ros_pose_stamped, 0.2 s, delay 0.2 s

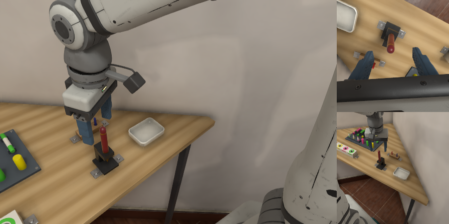R 425 186 151, 1 0 -100, -65 76 0, 68. Camera 77 282 523, 57 -46 -68, -55 -83 10
pose: {position: {x: 0.4254, y: 0.1860, z: 0.1508}, orientation: {x: -0.345, y: 0.939, z: 0.001, w: 0.005}}
gripper: {position: 0.0683}

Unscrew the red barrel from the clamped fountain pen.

pose: {position: {x: 0.4249, y: 0.1837, z: 0.1418}, orientation: {x: -0.339, y: 0.941, z: 0.002, w: 0.000}}
gripper: {position: 0.0283}
